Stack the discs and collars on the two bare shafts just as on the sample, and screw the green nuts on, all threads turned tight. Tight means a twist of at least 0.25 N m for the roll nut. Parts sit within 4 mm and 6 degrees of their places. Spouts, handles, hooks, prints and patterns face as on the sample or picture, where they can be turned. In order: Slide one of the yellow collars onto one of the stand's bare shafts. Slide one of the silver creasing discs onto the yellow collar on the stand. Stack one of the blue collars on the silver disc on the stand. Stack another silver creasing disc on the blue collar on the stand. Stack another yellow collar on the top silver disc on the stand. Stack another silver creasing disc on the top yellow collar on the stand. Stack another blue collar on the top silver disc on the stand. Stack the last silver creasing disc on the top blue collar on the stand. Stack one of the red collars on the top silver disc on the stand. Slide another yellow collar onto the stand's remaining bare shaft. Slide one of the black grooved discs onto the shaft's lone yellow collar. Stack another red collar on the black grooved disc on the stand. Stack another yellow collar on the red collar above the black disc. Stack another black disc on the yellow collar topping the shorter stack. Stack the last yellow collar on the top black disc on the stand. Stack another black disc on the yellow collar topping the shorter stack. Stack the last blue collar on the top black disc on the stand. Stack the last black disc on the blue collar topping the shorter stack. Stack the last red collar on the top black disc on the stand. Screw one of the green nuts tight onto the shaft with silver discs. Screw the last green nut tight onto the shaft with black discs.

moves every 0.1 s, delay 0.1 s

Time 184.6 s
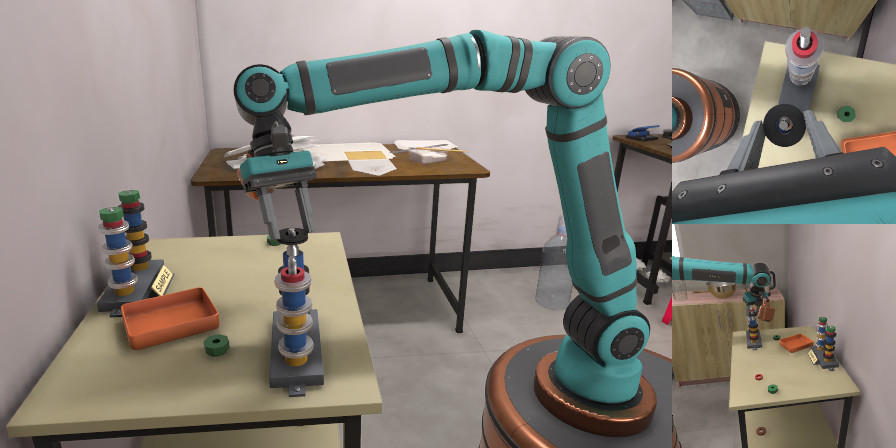C521 R484578438522590462413500450050

R501514501
R501508501
hold
R501500501500500500514
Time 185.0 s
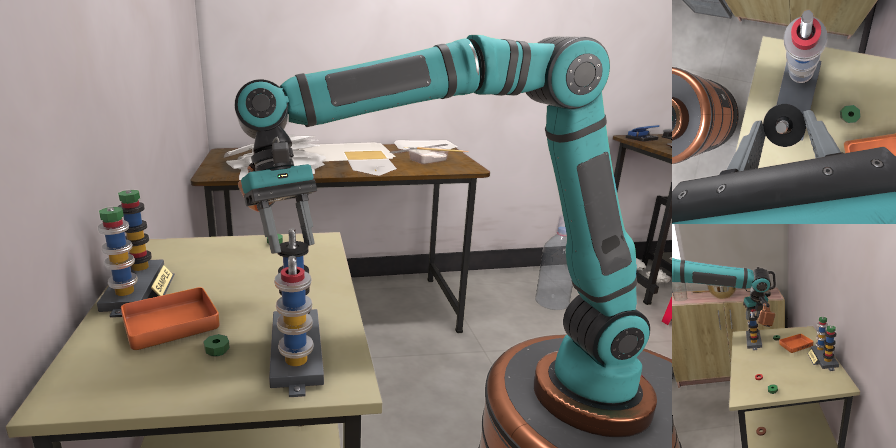C521 R484583438522590462413500450050

hold
hold
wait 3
R497495509
R493491520
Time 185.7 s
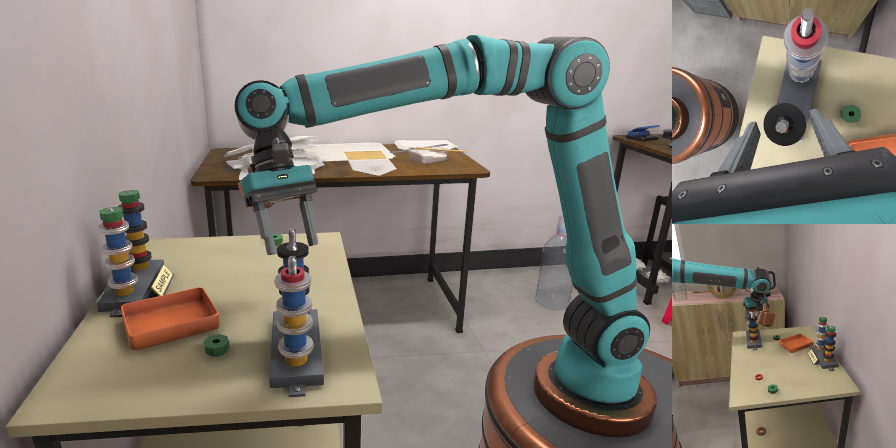C521 R484583438522590462413500451064

R489491537
R488495551500500500484
R489502562
R491510567501500501500
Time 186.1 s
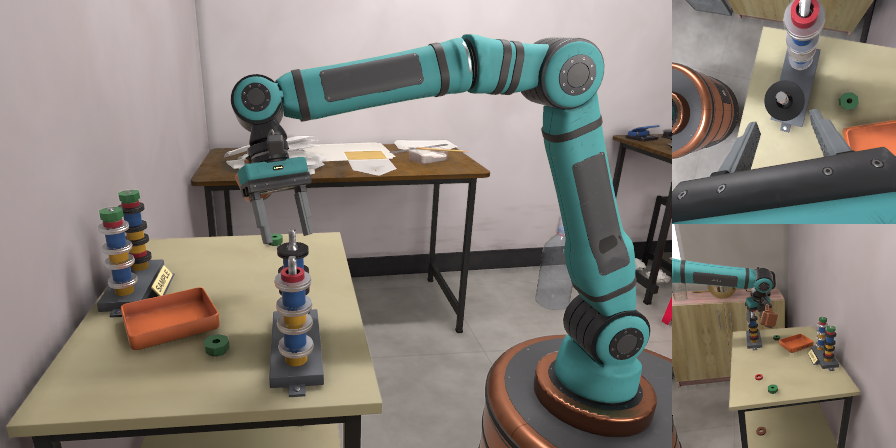C521 R481581447522590462413500451054

R493517568
R495522568
R497526567
R499529566501500500500
